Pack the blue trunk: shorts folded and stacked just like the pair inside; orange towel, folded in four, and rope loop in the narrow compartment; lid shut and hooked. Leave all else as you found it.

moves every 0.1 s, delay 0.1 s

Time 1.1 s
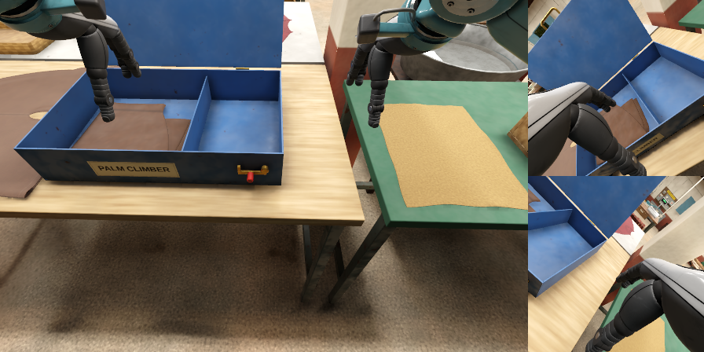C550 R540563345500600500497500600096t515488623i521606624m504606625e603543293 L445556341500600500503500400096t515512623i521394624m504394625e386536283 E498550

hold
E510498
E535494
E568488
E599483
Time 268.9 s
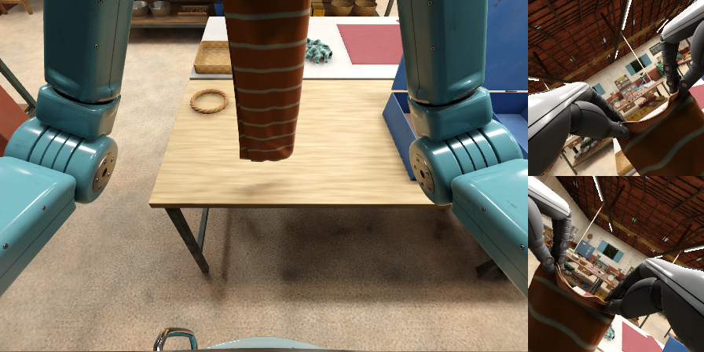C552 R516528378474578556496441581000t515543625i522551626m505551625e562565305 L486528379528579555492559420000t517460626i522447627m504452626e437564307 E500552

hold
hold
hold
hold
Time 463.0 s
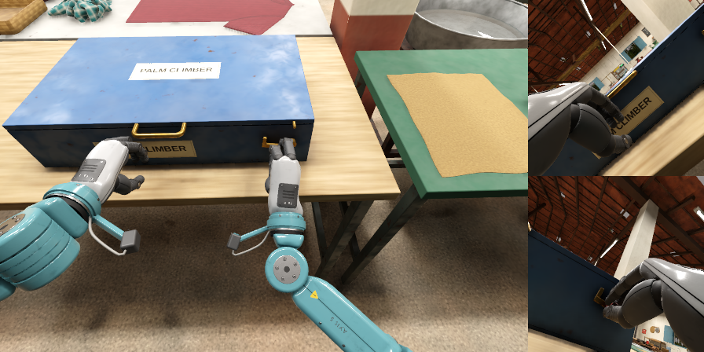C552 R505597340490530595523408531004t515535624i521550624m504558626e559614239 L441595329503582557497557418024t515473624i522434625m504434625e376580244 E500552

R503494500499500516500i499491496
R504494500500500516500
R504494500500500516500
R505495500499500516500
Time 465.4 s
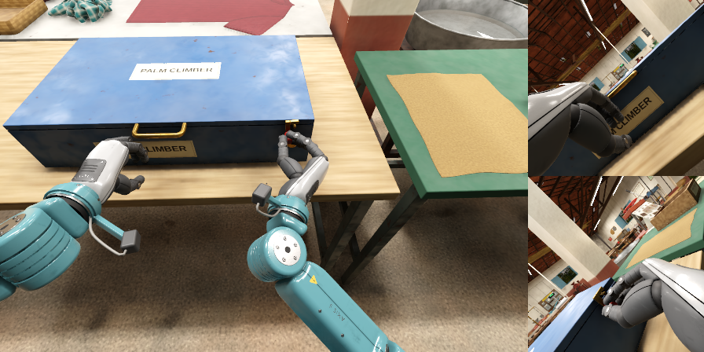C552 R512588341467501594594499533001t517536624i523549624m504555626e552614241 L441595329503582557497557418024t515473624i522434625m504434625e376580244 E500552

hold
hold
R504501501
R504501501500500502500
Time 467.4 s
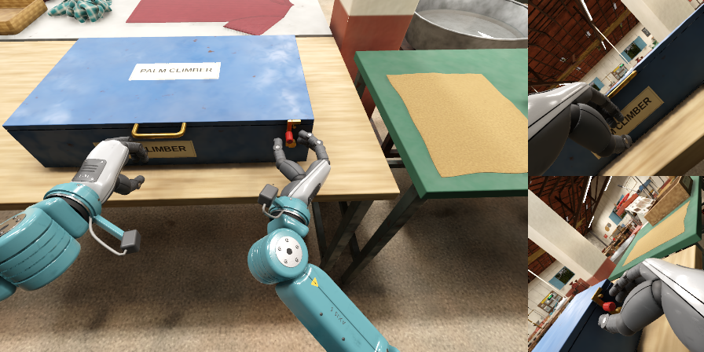C552 R513588339468498595594505533033t515522624i521571625m505571626e552614239 L441595329503582557497557418024t515473624i522434625m504434625e376580244 E500552

R501499484
R501498483500499498500
R501497484500499497500
R502497486500497494500
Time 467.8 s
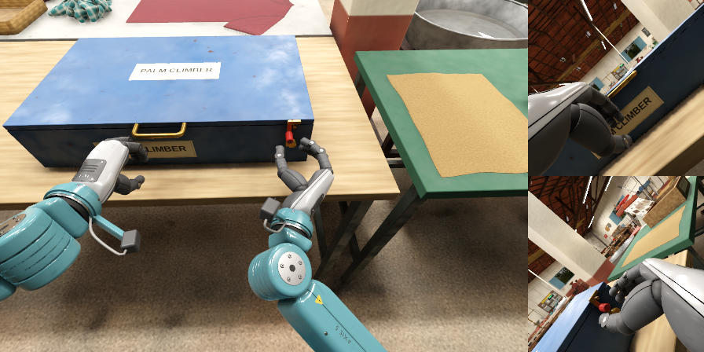C552 R513588333467499594594504533033t515523624i521571625m505571626e553615235 L441595329503582557497557418024t515473624i522434625m504434625e376580244 E500552

R503497487500496490500
R506496489500496489500e520501496
R507495491500496489500e521500498
R508495492500496488500
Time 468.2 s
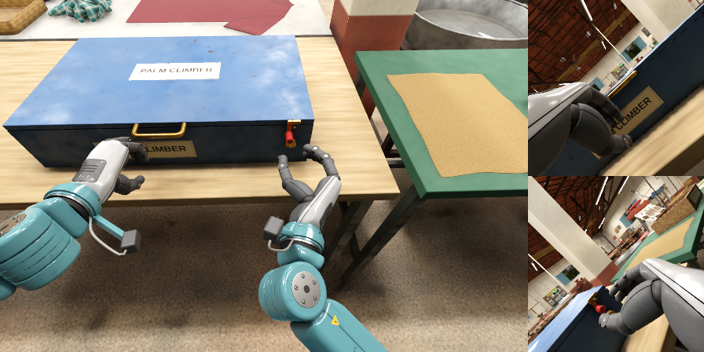C552 R514586328463503593592493537033t515523624i521571625m505571626e559615231 L441595329503582557497557418024t515473624i522434625m504434625e376580244 E500552

R509495493500496489500
R510495495500496490500
R509495498500496491500
R507496499500497493500
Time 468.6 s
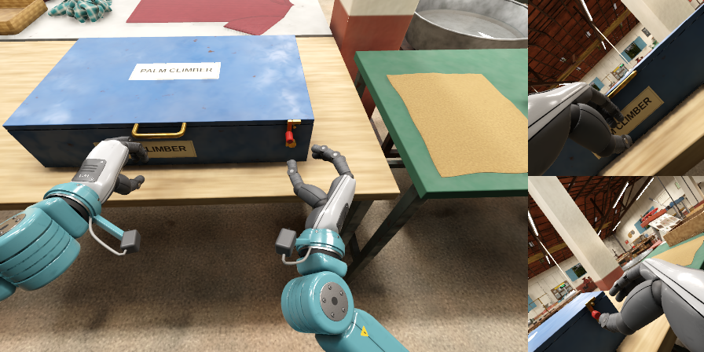C552 R518584324458511590587477543033t515523624i521571625m505571626e570614230 L441595329503582557497557418024t515473624i522434625m504434625e376580244 E500552

R505497500500499496500
R503499500500500498500
hold
hold
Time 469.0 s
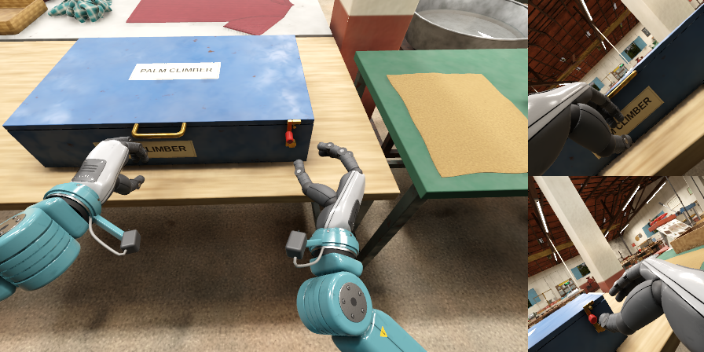C552 R520583324457513589585472545033t515523624i521571625m505571626e572614230 L441595329503582557497557418024t515473624i522434625m504434625e376580244 E500552

hold
R500498500 L500498500
R500493500e502493502 L500492500e506503494
R500485499e502485501 L500485499e511503489
R500479499e501479499 L500479499e513498488
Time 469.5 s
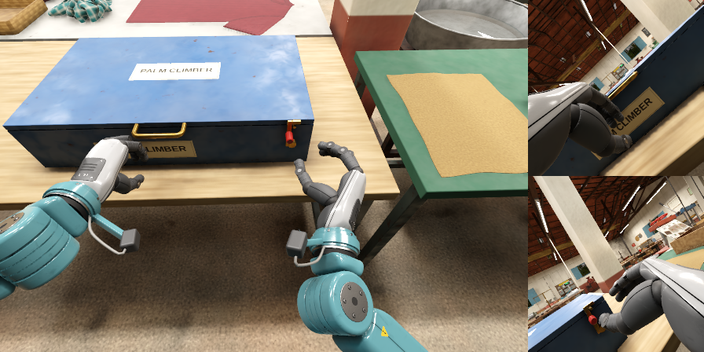C552 R520583325457513589585472545033t515523624i521571625m505571626e572614231 L441595329503582557497557418024t515473624i522434625m504434625e377581243 E500552

R500475499e499478499 L500475499e513494490
R500472500500500500500e498477500 L500472500e512492493
R500474500e499477500 L500475500e511490493
R500476500e500477499 L500476500e510488493
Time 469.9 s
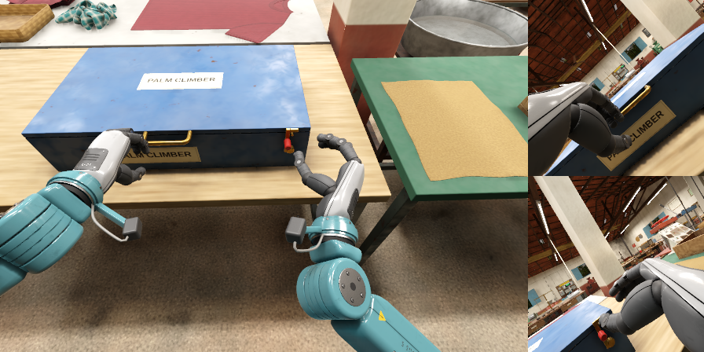C552 R520581329457513589585472545033t515523624i521571625m505571626e572613236 L441593334503582557497557418024t515473624i522434625m504434625e383588244 E500552

R500478500e501477499 L500478500e509487493
R500480500e501477499 L500479500e509487493
R500479500e501477499 L500479500e509487494
R500478500e500477499 L500479500e510487494
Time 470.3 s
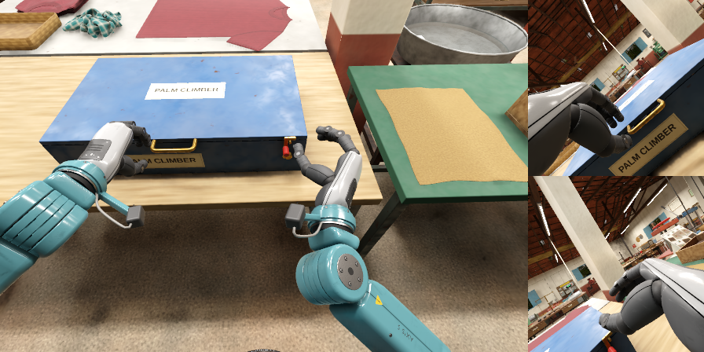C552 R520582333457513589585472545033t515523624i521571625m505571626e572614239 L441593338503582557497557418024t515473624i522434625m504434625e386593245 E500552

R500479500e500477499 L500479500e510487494
R500480501e500477499 L500479501e511488495
R500480501e500478499 L500480501e513489494
R500483501e501478498 L500484500e513490492
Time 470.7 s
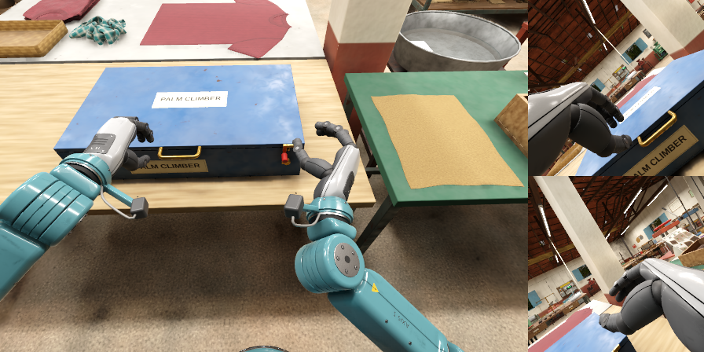C552 R520582336457513589585472545033t515523624i521571625m505571626e572613243 L441594341503582557497557418024t515473624i522434625m504434625e390597246 E500552

R500490500e502481497 L500491500e514493491
Le511500494
R500500500
hold
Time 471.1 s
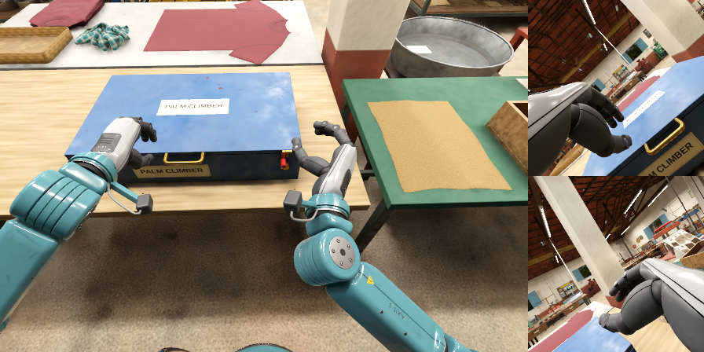C552 R520584339457513589585472545033t515523624i521571625m505571626e572613244 L441596344503582557497557418024t515473624i522434625m504434625e395601246 E500552

hold
R500499500
hold
hold
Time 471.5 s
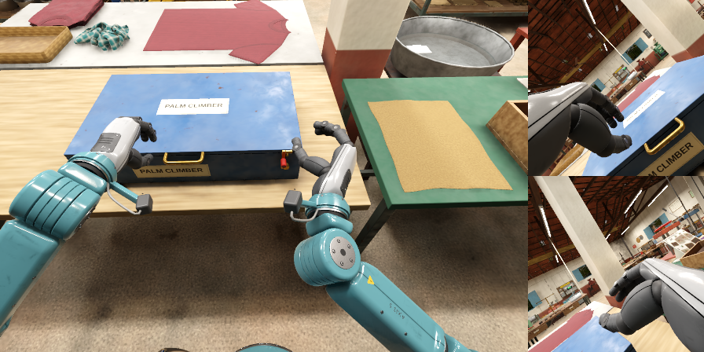C552 R520584339457513589585472545033t515523624i521571625m505571626e572613244 L441596344503582557497557418024t515473624i522434625m504434625e396601245 E500552

hold
hold
hold
hold
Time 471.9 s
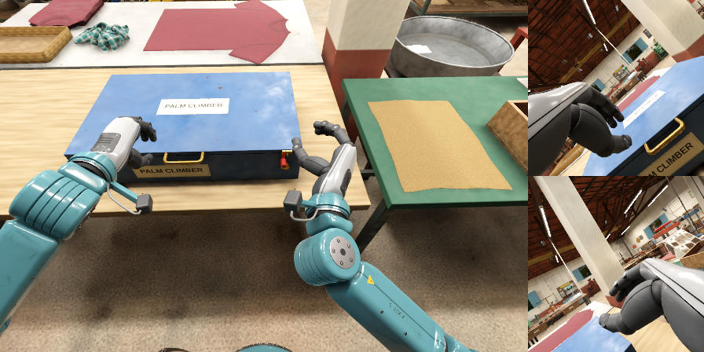C552 R520584339457513589585472545033t515523624i521571625m505571626e572613244 L441596344503582557497557418024t515473624i522434625m504434625e396601245 E500552

hold
hold
hold
hold
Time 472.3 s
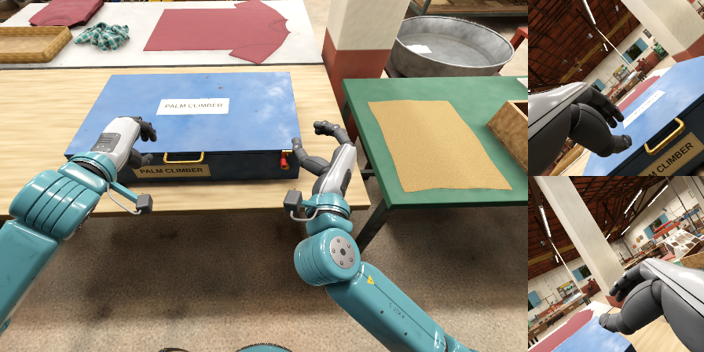C552 R520584339457513589585472545033t515523624i521571625m505571626e572613244 L441596344503582557497557418024t515473624i522434625m504434625e396601245 E500552

done
